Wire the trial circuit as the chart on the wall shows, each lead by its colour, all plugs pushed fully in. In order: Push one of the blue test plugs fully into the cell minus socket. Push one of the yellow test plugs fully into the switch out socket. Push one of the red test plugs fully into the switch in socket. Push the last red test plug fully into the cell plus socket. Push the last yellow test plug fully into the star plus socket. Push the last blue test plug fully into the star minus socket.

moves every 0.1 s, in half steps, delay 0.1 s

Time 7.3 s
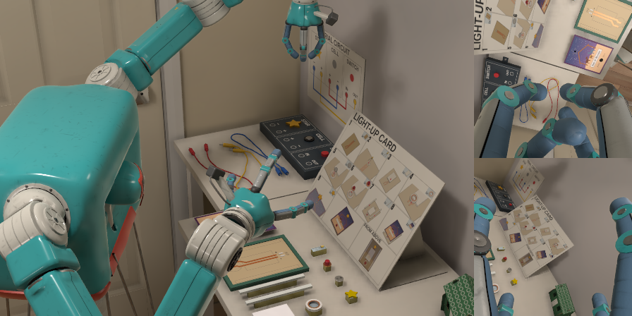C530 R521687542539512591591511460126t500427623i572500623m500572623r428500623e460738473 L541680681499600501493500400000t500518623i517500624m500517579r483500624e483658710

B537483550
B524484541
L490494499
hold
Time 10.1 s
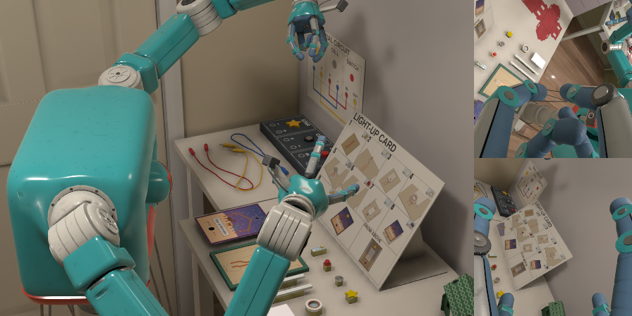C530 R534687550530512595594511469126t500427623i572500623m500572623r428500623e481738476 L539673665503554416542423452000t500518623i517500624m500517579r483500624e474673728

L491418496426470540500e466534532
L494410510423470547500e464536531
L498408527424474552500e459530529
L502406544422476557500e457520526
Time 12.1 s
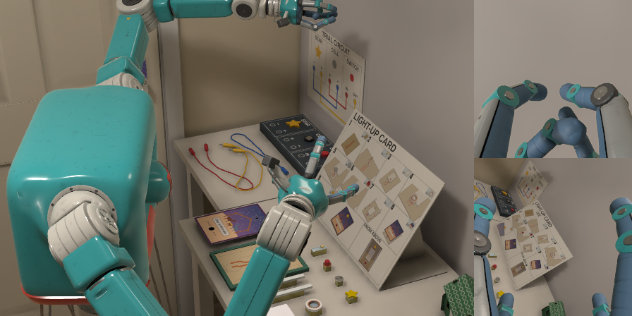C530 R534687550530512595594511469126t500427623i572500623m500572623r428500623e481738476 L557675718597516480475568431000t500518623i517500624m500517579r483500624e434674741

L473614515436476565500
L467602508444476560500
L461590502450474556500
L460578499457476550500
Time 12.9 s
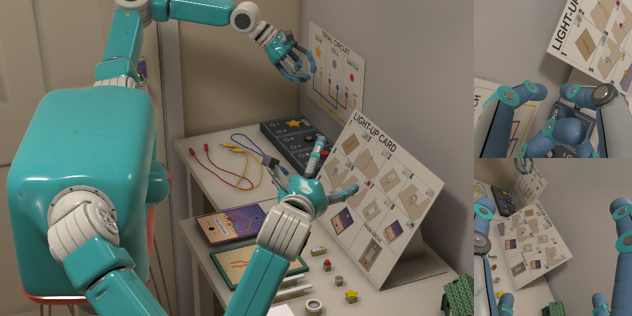C530 R534687550530512595594511469126t500427623i572500623m500572623r428500623e481738476 L542712719571568480484488402000t500518623i517500624m500517579r483500624e433670739

L478524496486488518500
L484514496490492513500
hold
L497500501
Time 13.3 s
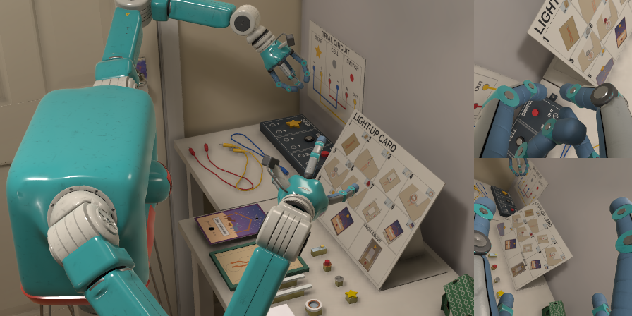C530 R534687550530512595594511469126t500427623i572500623m500572623r428500623e481738476 L539716718565573479492479403000t500518623i517500624m500517579r483500624e432670739

hold
hold
L498496499
E514503
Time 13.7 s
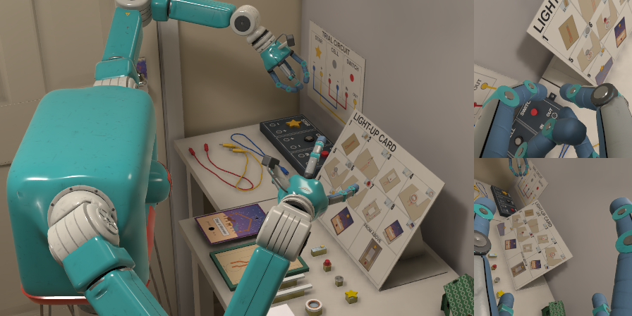C530 R534687550530512595594511469126t500427623i572500623m500572623r428500623e481738476 L539717718565573479492479403000t500518623i517500624m500517579r483500624e432669739

E541509
E575517
E604524
E617527
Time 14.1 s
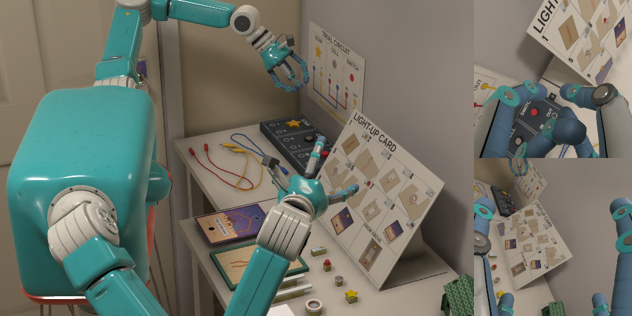C530 R534687550530512595594511469126t500427623i572500623m500572623r428500623e481738476 L539716718565573479492479403000t500518623i517500624m500517579r483500624e432669739

E612525
E589520
E555512
hold
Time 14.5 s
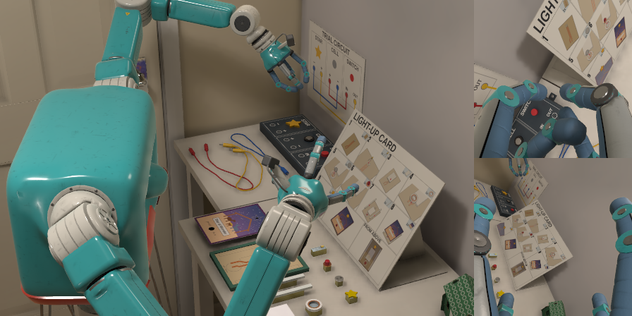C530 R534687550530512595594511469126t500427623i572500623m500572623r428500623e481738476 L539716718565573479492479403000t500518623i517500624m500517579r483500624e432669739

hold
hold
hold
hold
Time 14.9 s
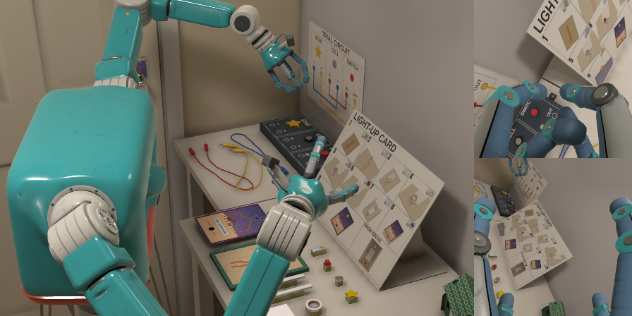C530 R534687550530512595594511469126t500427623i572500623m500572623r428500623e481738476 L539716718565573479492479403000t500518623i517500624m500517579r483500624e432669739

hold
L497508504497500504500
L494522510493500508500
L492544518489500513500
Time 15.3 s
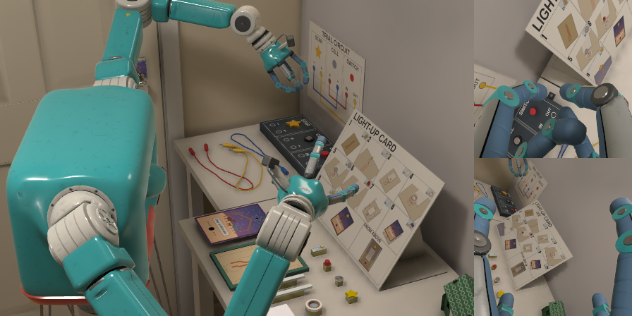C530 R534687550530512595594511469126t500427623i572500623m500572623r428500623e481738476 L538719719563574477493477403000t500518623i517500624m500517579r483500624e433672740

L488562525486500517500
L487578530482500521500
L484590534478500523500
L485594535479500525500
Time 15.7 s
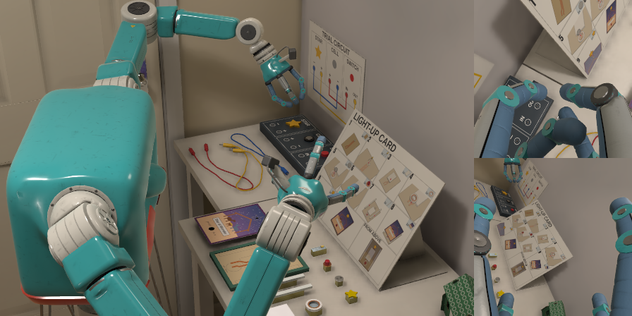C530 R534687550530512595594511469126t500427623i572500623m500572623r428500623e481738475 L536735725552579468497464407000t500518623i517500624m500517579r483500624e436688744

L483596536478498526500
L485594535478498526500
L483594536479500525500
L484590534479500525500
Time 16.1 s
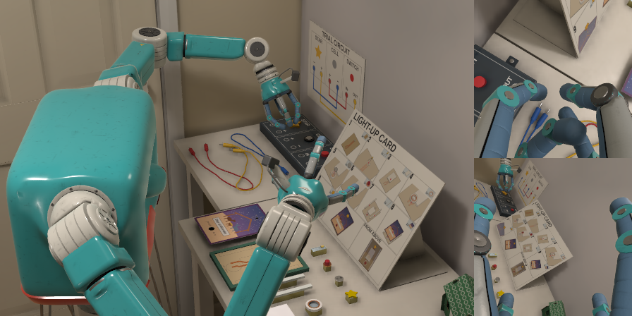C530 R534687550530512595594511469126t500427623i572500623m500572623r428500623e481738475 L532757733537581455506449414000t500518623i517500624m500517579r483500624e441705744

L486586533481500524500
L488578529482500521500
L491570525484498520500
L493554520486498517500
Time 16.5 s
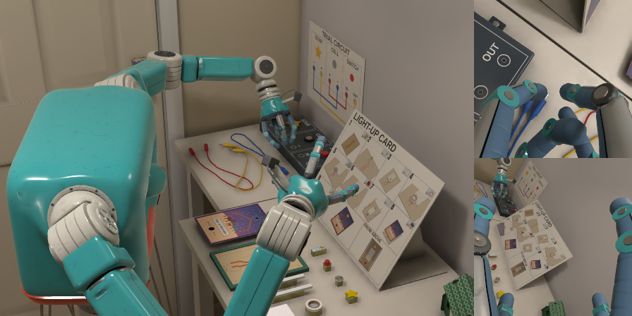C530 R534687550530512595594511469126t500427623i572500623m500572623r428500623e481738475 L529774739524579443516439422000t500518623i517500624m500517579r483500624e451719740

L494542515489500513500
L494528510494500510500
L497516506497500506500
L497506504
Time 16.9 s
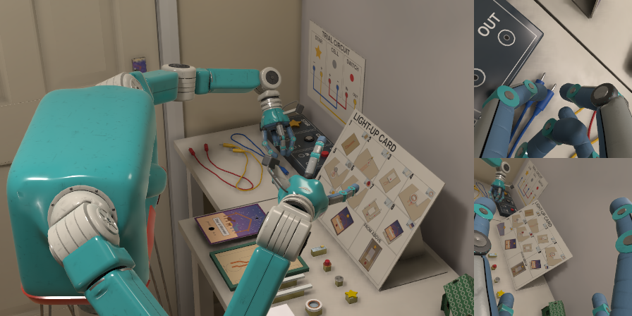C530 R534687550530512595594511469126t500427623i572500623m500572623r428500623e481738475 L528781741518577438521436426000t500518623i517500624m500517579r483500624e459723736

hold
L498498501
hold
Li491500500r509500500
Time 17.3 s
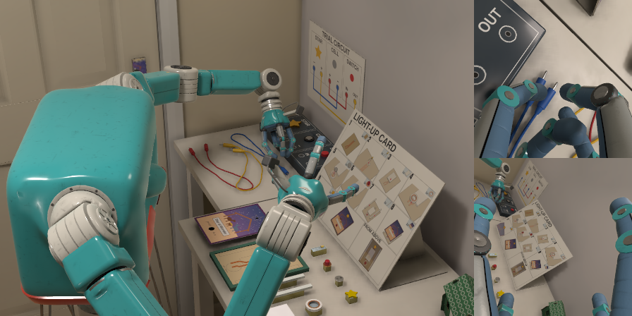C530 R534687550530512595594511469126t500427623i572500623m500572623r428500623e481738475 L528782742518577438521436426000t500518623i517500624m500517579r483500624e460724736

Li492500500r508500500
Li491500499r509500499
hold
hold
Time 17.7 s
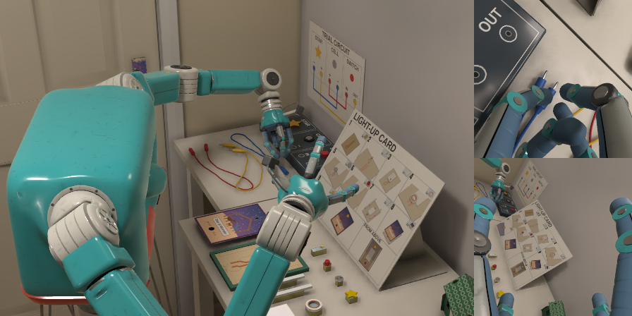C530 R534687550530512595594511469126t500427623i572500623m500572623r428500623e481738476 L528782742518577438521436426000t500518623i508500623m500517579r492500623e460724736

hold
hold
hold
hold
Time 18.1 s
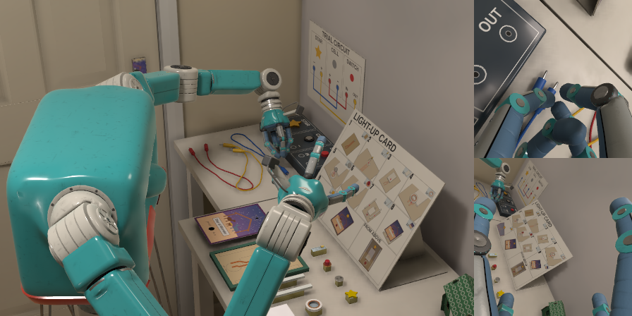C530 R534687550530512595594511469126t500427623i572500623m500572623r428500623e481738476 L528782742518577438521436426000t500518623i507500623m500517579r493500623e459724736

hold
L496506497
L494514494
L491524491
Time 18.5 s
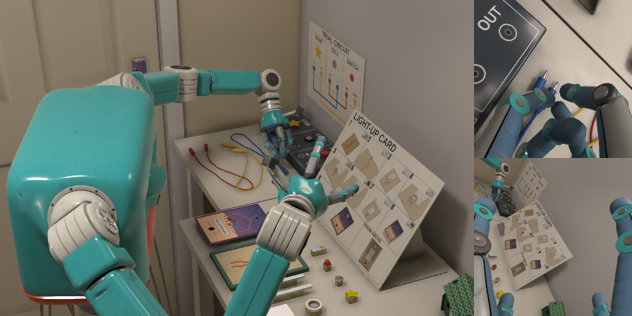C530 R534687550530512595594511469126t500427623i572500623m500572623r428500623e481738476 L527784741518577438521436426000t500518623i507500623m500517579r493500623e459724736

L488530491
L489528492
L494522494
L496514497
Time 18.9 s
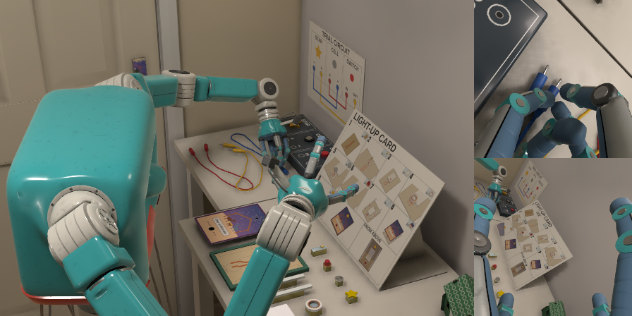C530 R534687550530512595594511469126t500427623i572500623m500572623r428500623e481738476 L525790739518577438521436426000t500518623i507500623m500517579r493500623e458727735

L495508498
L485502497
L474500494
L471498493i499500500r500500501
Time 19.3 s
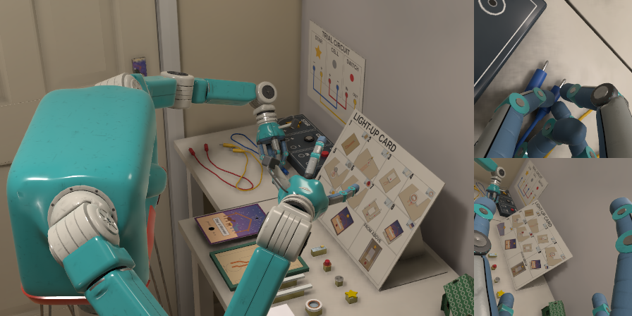C530 R534687550530512595594511469126t500427623i572500623m500572623r428500623e481738476 L523791739518577438521436426000t500518623i507500623m500517579r493500623e454728736

L474496494498500501500i498500500
L483490498i497500500
L495484503
L502480508
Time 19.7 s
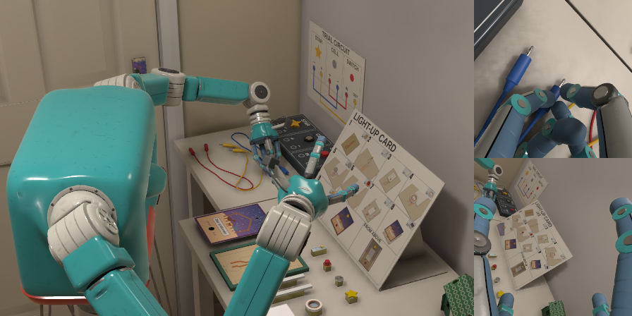C530 R534687550530512595594511469126t500427623i572500623m500572623r428500623e481738476 L519790738517576438522436427000t500518623i506500624m500517579r493500624e450726738

L507482510i500500499r500500499
L506488506i501500500
Li501500500
Li501500500
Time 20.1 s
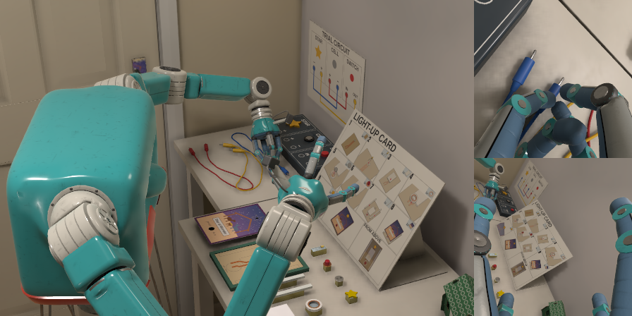C530 R534687550530512595594511469126t500427623i572500623m500572623r428500623e481738476 L520787739517576438522435427000t500518623i506500623m500517579r493500623e451726738

hold
L498498501
Li508500500r492500500
hold
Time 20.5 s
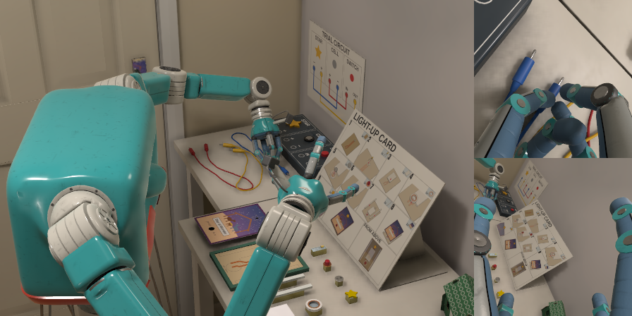C530 R534687550530512595594511469126t500427623i572500623m500572623r428500623e481738476 L520787740517576438522435427000t500518623i508500623m500517579r492500623e451726738

Li508500500r492500500
Li506500500
hold
hold
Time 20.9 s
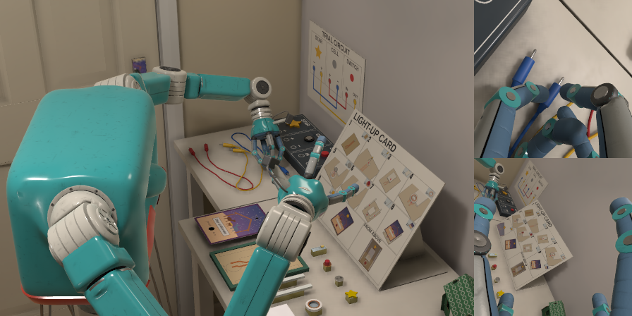C530 R534687550530512595594511469126t500427623i572500623m500572623r428500623e481738476 L520787740517576438522435427000t500518623i516500623m500517579r484500623e451726738

hold
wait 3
L497504499501504497500
L496514497501508497500
L496520497
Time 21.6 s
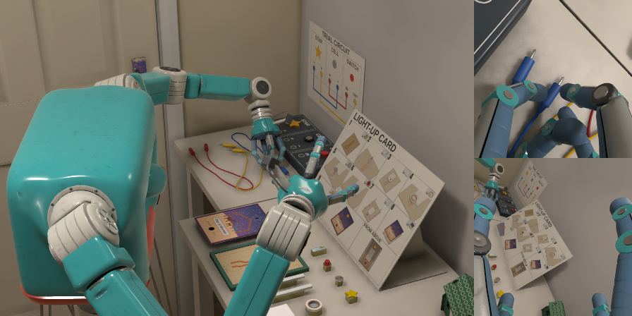C530 R534687550530512595594511469126t500427623i572500623m500572623r428500623e481738476 L520788739517576438519435426000t500518623i517500623m500517579r484500623e452727738

L497520499500506500500
L497516499
L500510500
hold
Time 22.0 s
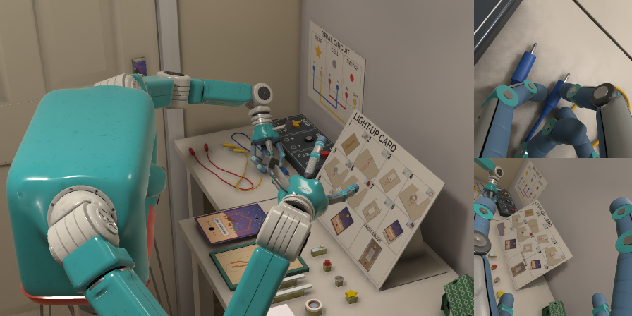C530 R534687550530512595594511469126t500427623i572500623m500572623r428500623e481738475 L520793739515576437517435426000t500518623i517500623m500517579r484500623e454729736

Li500500501r499500501
Li501500502
hold
Li502500502r499500501
L497500499501498502500i504500502
L497498499i505500501
